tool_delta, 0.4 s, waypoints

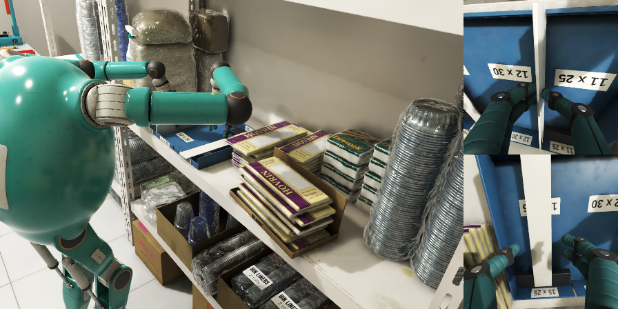R -16 629 1280, 1 100 3, -62 -2 79, 66, tips 0 -42 145, 12 41 147, -12 41 147. L -196 671 1428, 33 94 1, -56 19 81, 0, tips 0 8 145, 12 -8 147, -12 -8 147. Base. Camera 1564, 3 50 87, 100 -5 0

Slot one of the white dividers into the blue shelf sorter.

R503499543500501500501t500501500i500500500m500500500 L502496474502500499520t500514500i500486499m500486499
